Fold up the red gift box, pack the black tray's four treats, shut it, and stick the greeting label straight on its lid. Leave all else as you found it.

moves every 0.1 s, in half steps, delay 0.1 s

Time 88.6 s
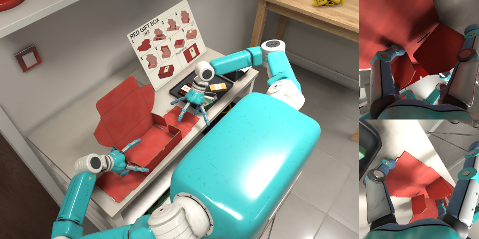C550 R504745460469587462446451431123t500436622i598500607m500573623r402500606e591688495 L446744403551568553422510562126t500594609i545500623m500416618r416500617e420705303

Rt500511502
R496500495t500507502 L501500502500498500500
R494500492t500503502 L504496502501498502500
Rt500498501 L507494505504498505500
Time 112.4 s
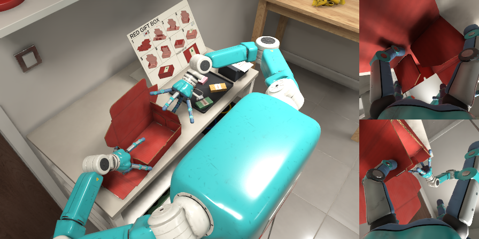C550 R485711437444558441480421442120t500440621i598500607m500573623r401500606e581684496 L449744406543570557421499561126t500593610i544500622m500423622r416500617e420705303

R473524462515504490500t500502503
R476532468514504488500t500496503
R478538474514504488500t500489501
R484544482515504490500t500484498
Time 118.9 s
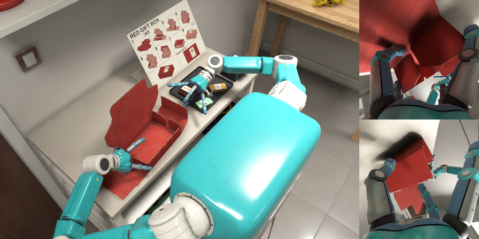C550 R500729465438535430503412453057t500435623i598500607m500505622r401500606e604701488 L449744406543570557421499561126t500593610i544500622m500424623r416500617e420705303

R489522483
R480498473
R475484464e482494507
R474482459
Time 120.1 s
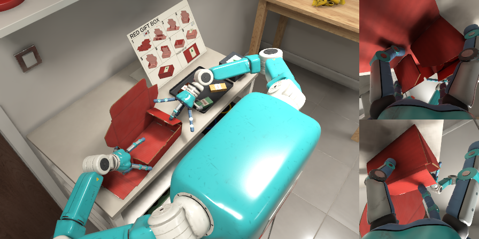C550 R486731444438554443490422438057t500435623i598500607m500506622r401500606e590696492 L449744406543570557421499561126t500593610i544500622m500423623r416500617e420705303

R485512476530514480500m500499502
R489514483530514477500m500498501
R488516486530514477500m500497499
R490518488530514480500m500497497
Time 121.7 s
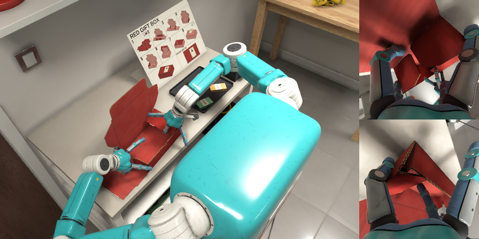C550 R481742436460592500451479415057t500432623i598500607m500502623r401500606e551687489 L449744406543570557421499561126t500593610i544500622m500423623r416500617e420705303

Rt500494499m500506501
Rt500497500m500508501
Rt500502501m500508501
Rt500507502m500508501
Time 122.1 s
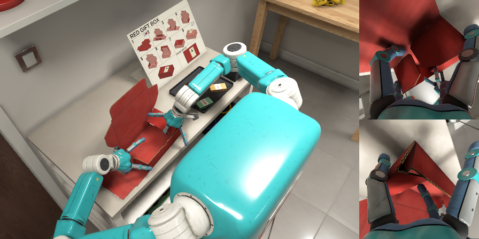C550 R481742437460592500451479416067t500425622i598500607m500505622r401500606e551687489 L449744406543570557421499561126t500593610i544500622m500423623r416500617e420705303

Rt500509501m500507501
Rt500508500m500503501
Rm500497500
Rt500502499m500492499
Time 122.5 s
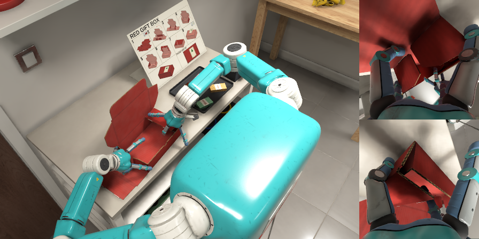C550 R481742437460592500451479416065t500434623i598500607m500512623r401500606e552687489 L449744406543570557421499561126t500593610i544500622m500423623r416500617e420705303

Rt500497500m500494499
Rt500495500
Rt500496501i499500500m500501501r500500499
Ri494500505m500517506r505500505
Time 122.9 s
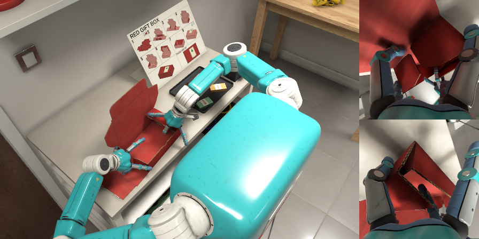C550 R481742437460592500451478416062t500430622i598500607m500506622r401500606e552687489 L449744406543570557421499561126t500593610i544500622m500423623r416500617e420705303

Rt500498501i486500511m500541507r515500511
Rt500498501i479500514m500557502r522500515
Rt500498500i480500512m500552495r522500513
Rr515500508
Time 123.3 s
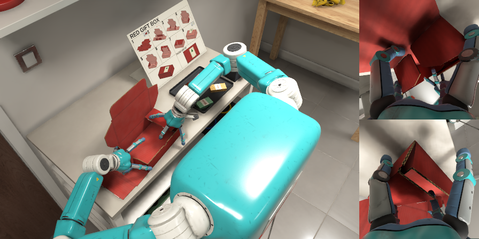C550 R481742437460592500451479416108t500427623i582500618m500549630r415500617e552687489 L449744406543570557421499561126t500593610i544500622m500423623r416500617e420705303

Rr510500505
Rr508500503
Rr507500503
Rt500501500m500501500r507500502
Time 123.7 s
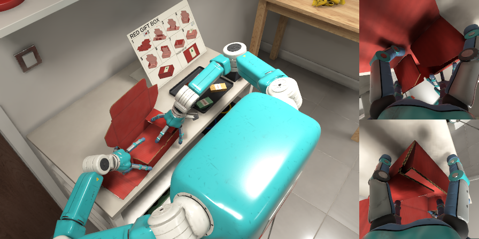C550 R481742437460592500451479415126t500427623i573500623m500572623r425500622e551687489 L449744406543570557421499561126t500593610i544500622m500423623r416500617e420705303

Rt500501500r506500502
hold
hold
R507484502487496506500t500505500i496500500m500496500r506500501
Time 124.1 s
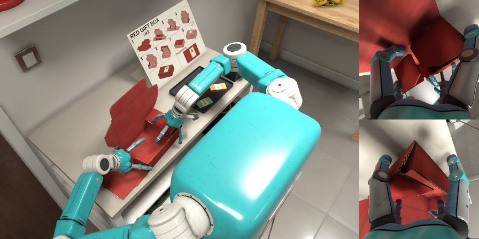C550 R481742437460592500451479415126t500428623i573500623m500573623r428500623e551687489 L449744406543570557421499561126t500593610i544500622m500423623r416500617e420705303

R515470506475490514500t500513500i488500500m500488500r512500500
R520466514470488517500i488500500m500488500e584486528
R522464523470488517500t500504500i489500499m500489499r510500499
R524462532469488516500t500494500i489500499m500489499r511500499
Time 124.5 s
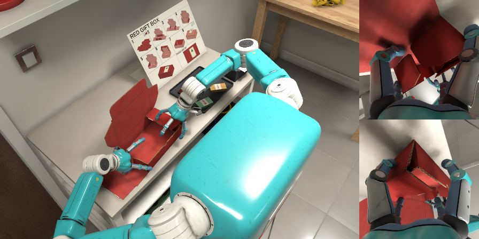C550 R484736438452586481460459418110t500438623i561500623m500561624r439500623e563686493 L449744406543570557421499561126t500593610i544500622m500423623r416500617e420705303

R531460542469488516500i489500500m500489500r512500500
R538456554470490515500t500496500i494500500m500494500r506500500
R542456562475490516500t500518501i481500499m500481499r519500499
R532470557487484519500t500535500i462500492m500462492r537500492
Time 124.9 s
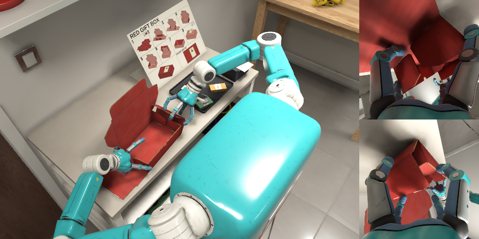C550 R492727448445573459472438427105t500432623i550500623m500550623r450500623e585680496 L449744406543570557421499561126t500593610i544500622m500423623r416500617e420705303

R520486548501476520500t500545493i451500481m500451481r549500481
R510496539511472519500t500497498i509500501m500510501r491500501
R503502534517474520500t500488500
R500504531517474520500t500498501i520500508m500520508r480500508
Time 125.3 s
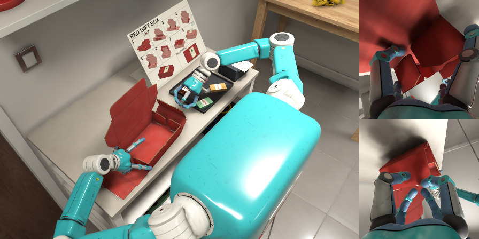C550 R495724457443566451491436424032t500469622i514500615m500514615r486500615e597680495 L449744406543570557421499561126t500593610i544500622m500423623r416500617e420705303

R502504533517474520500t500502500i512500502m500511502r488500502
R503504531517474520500t500499500i508500500m500507500r492500500
R503504531517474520500
R500504531517474520500i505500500r495500500
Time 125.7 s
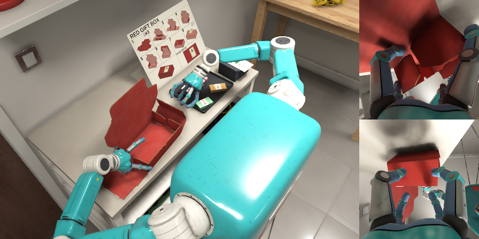C550 R496725465443563448519448417071t500457623i542500623m500542623r458500623e598684494 L449744406543570557421499561126t500593610i544500622m500423623r416500617e420705303

R499508533514476520500
R491526539506478519500e486534496
R484542540496482519500e476548494
R488530526495490512500e482538494
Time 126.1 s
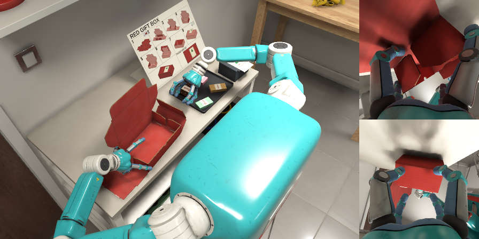C550 R495729473444559442541458419076t500455623i545500623m500545623r455500623e597690493 L449744406543570557421499561126t500593610i544500622m500423623r416500617e420705303

R496510508
hold
hold
R484522487498498501500
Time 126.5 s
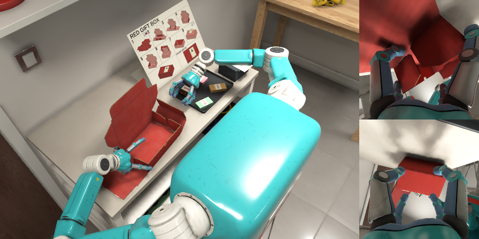C550 R494732474443556439544458421076t500455623i545500623m500545623r455500623e594694492 L449744406543570557421499561126t500593610i544500622m500423623r416500617e420705303

R468540472497496503500
R465528462493496504500
R467504458490498506500
R469494458490498506500
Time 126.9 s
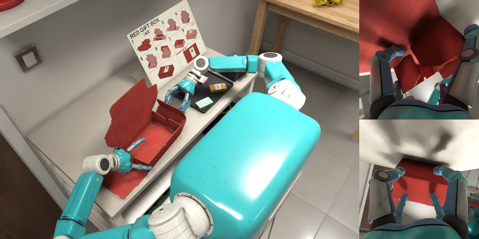C550 R488737468444552435547456424076t500455623i545500623m500545623r455500623e589700491 L449744406543570557421499561126t500593610i544500622m500423623r416500617e420705303

R474492457490498506500e481514496
R484494456494498505500
R492496454500500500500
R491498458510502494500m500501501
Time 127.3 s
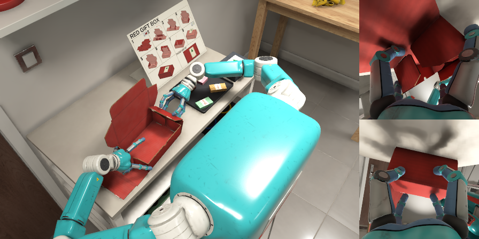C550 R483736458443546432550454427076t500455623i545500623m500545623r455500623e585704490 L449744406543570557421499561126t500593610i544500622m500423623r416500617e420705303

R484496466518504487500
R482496473523506483500
R485496479525508484500
R489500483527508482500
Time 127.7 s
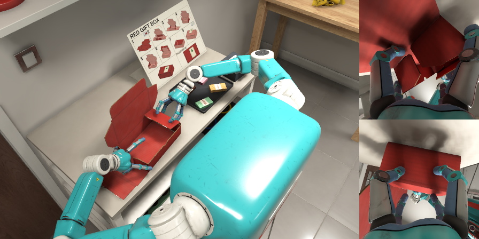C550 R480736451446560441543460419078t500455623i545500623m500546624r455500623e581698492 L449744406543570557421499561126t500593610i544500622m500423623r416500617e420705303

R491502486527506482500
R494502492517504489500m500499499e473468505
R496502495i498500500
hold
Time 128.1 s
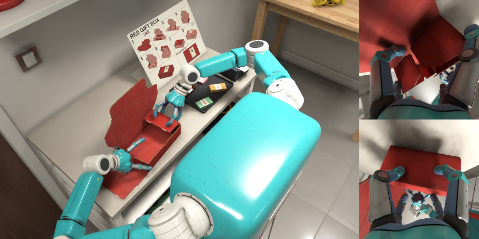C550 R479737450450573454536469412078t500455623i547500623m500546623r455500623e574688495 L449744406543570557421499561126t500593610i544500622m500423623r416500617e420705303

R499500498500500500500m500498500
Ri497500500
hold
R499500498
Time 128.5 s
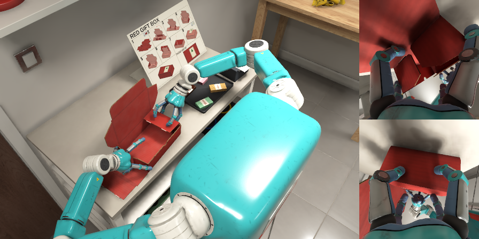C550 R479737450450574454536470412078t500455623i547500623m500546623r455500623e574688495 L449744406543570557421499561126t500593610i544500622m500423623r416500617e420705303

R497502497502500499500i499500500m500495500r504500500
R496504495511504491500r505500500
R493506495521506485500m500495500r505500500
R492510496529508481500m500495500r505500500
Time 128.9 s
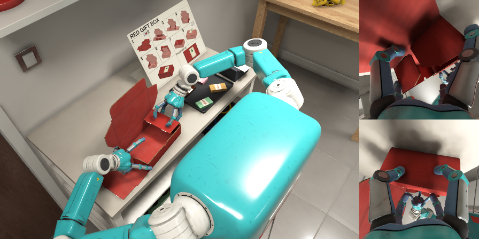C550 R479737449453579460533474409075t500455623i546500623m500543623r458500623e572686495 L449744406543570557421499561126t500593610i544500622m500423623r416500617e420705303

R493510498530508480500m500495500r505500500
R494510500530508480500m500495500r505500500
R496510501531508481500m500495500r505500500
R496510501531508484500i501500500m500495500r505500500
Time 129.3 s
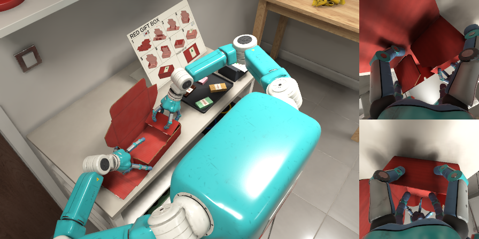C550 R477740449462590479526488404072t500455623i546500623m500540623r463500623e561681493 L449744406543570557421499561126t500593610i544500622m500423623r416500617e420705303

R496510501530508485500m500495500r505500500
R497512503528508487500m500495500r505500500
R498512504526506491500m500495500r505500500
R498512504522506495500m500495500r505500500
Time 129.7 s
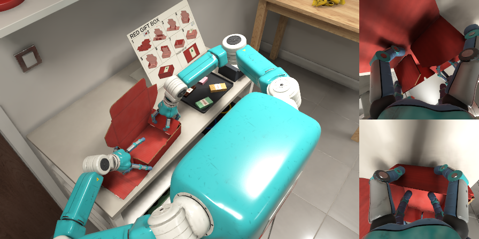C550 R477743450473596504519510402069t500455623i546500623m500537623r469500623e550678490 L449744406543569557421499561126t500593610i544500622m500424623r416500617e420705303

R501512504517504499500m500495500r505500500
R501510504513502502500m500495500r505500500
R501510504510502505500m500495500r505500500
R501508504508500506500m500495500r505500500
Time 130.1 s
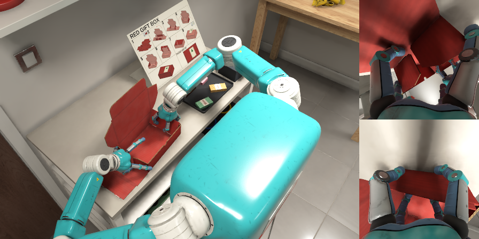C550 R477745451473595516517521404066t500455623i546500623m500534623r475500623e545679488 L449744406543570557421499561126t500593610i544500622m500424623r416500617e420705303

R502508506505500506500m500500499r505500500
R504510507504500507500r505500500
R502510509506500508500t500506500i491500500m500491498r509500497
R502510509506500508500t500507499i490500499m500490498r510500496
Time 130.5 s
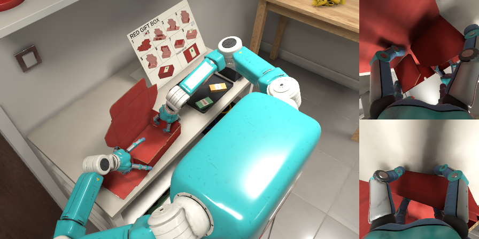C550 R477746452468592520515526405064t500455623i546500623m500533623r477500624e546680488 L449744406543569557421499561126t500593610i544500622m500424623r416500617e420705303

R502508509505502506500t500507499i490500499m500490498r510500495
R505508509504502505500t500504499i493500499m500491497r510500495
R505506512t500503499i495500499m500491497r511500495 Li508500502
R503506510504500502500t500503499i495500499m500491497r512500495 Li510500501
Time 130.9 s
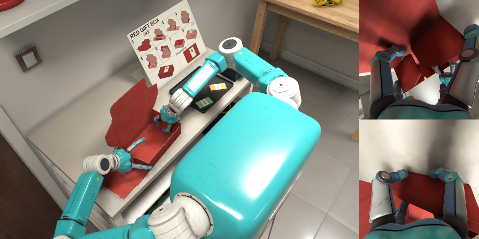C550 R477748453463590523514530406050t500463622i535500622m500526621r480500622e547682488 L449744406544569558421499561126t500593610i544500622m500424623r416500617e420705303

Rt500504499i495500499m500491497r512500495 Li513500501
R504502505501502502500t500508499i490500498m500487496r516500494 Li518500499
Rt500508499i490500498m500486496r517500494 Lt500499501
Rt500507499i491500498m500486495r517500493
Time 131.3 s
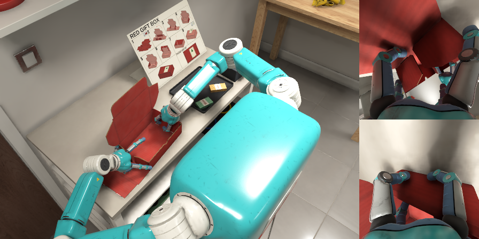C550 R477748453461589525513532406039t500469621i529500621m500521621r485500621e548682489 L449745406544569558421499561126t500592611i540500622m500427624r416500617e421706303

Rt500505499i491500498m500488495r516500492
Rt500505499i490500497m500489495r516500491
Rt500505498i489500496r517500490
Rt500506498i488500496m500489494r517500489
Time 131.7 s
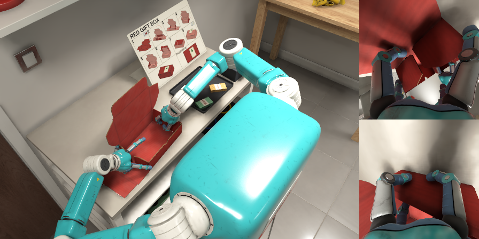C550 R477748453461589525513532406030t500472621i528500621m500515619r488500621e548682489 L450745406544569558421499561126t500592611i541500622m500427624r416500617e421706303

Rt500507498i487500496m500489494r518500489
Rt500507498i486500495m500489494r519500488
Rt500508497i485500494m500488493r519500487
Ri484500493m500488493r520500486
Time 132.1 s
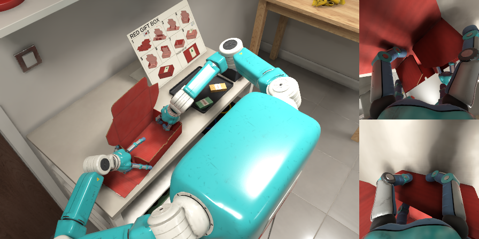C550 R477748454461589525513532406026t500474621i526500620m500513618r490500620e548682489 L450745406544569558421499561126t500592611i541500622m500427624r416500617e421706303

Rt500509496i483500493m500488493r520500486
Rt500509496i482499493m500488493r521499485
Rt500510496i482499492r521499484
Rt500510496i481499491m500488492r522499483
